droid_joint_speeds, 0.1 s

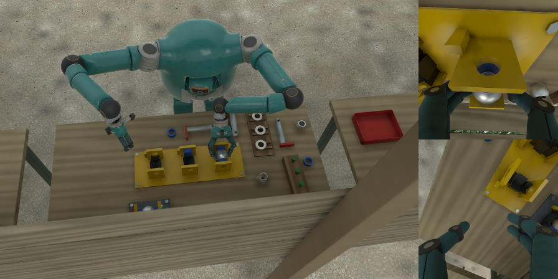R joints 109 99 -74 110 109 -97 3, 420 -370 202, 0 -1 -100, 83 56 -1, 66, tips 0 -42 145, 12 41 147, -12 41 146. L joints 106 48 -85 129 -127 87 -163, 465 54 69, 58 -1 -81, 1 100 0, 47, tips 0 32 145, 12 -32 146, -12 -33 147. Torso joints 438. Base. Camera 1209 -130 1558, -48 8 -87, 12 99 2

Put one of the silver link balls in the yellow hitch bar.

[0.00, 0.00, 0.00, 0.00, 0.00, 0.00, 0.00, 0.48, 0.000, 0.000, 0.000, 0.000, 0.000, 0.000, 0.000, 0.000, 0.000, 0.00, 0.00, 0.00, 0.00, 0.00, 0.00, 0.00, 0.62, 0.000, 0.058, 0.010, 0.000, -0.046, 0.006, 0.000, -0.052, 0.005, 0.000, 0.000, 0.000, 0.00]
